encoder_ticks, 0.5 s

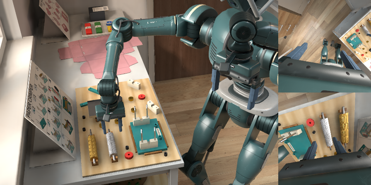R joints 91 41 -111 85 -87 71 -17, 513 -244 116, -1 0 -100, 86 -51 -1, 53. L joints 138 44 -107 96 -54 104 -129, 405 218 477, 0 0 -100, 0 -100 0, 110. Torso joints 412. Base. Camera 1103 657 1065, -51 -63 -58, -75 66 -4
3088,2519,783,3013,1062,2851,1855,53,3623,2550,830,3137,1430,3235,581,110,412,0,0,2048

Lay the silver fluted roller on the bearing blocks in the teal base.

3026,2496,775,2949,1039,2798,1828,48,3623,2550,830,3137,1430,3235,581,110,412,0,0,2048
